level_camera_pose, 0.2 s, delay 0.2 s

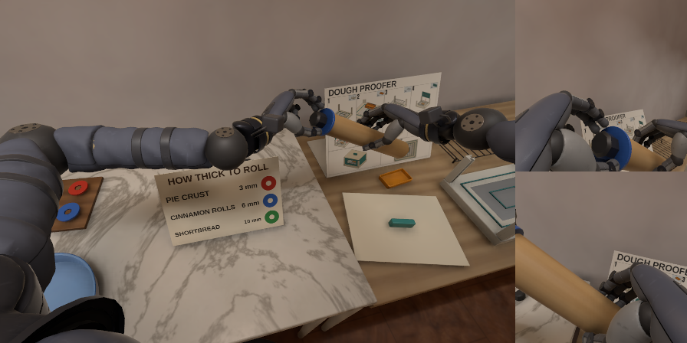R 264 420 466, -51 85 16, -11 -25 96, 41, tips 15 17 124, 21 74 125, 5 74 125, -12 75 122, -27 72 109. L 126 338 431, 85 48 21, -4 46 -89, 42, tips 15 -18 124, 24 -75 125, 6 -75 125, -10 -41 66, -22 -39 59. Base. Camera 659, 0 77 64, 100 0 0
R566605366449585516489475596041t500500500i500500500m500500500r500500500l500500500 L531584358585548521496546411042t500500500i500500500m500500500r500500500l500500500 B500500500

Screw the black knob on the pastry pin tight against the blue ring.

R566605366449585516489475596027t502543484i499478494m500486495r500494499l500497500 L531584358585549520539467414040t500498500i500500501m500502500r500500499
